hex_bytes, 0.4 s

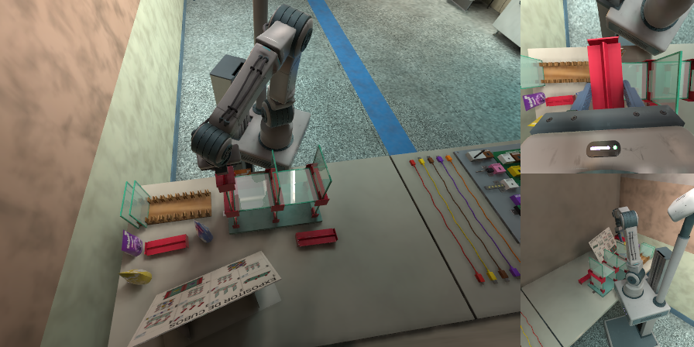R -119 600 402, -5 93 37, 98 -2 19, 55. Base. Camera 1825, -1 85 53, 100 1 0

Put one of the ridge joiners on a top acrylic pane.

7BF7FD8B57FF82B87896C800800800
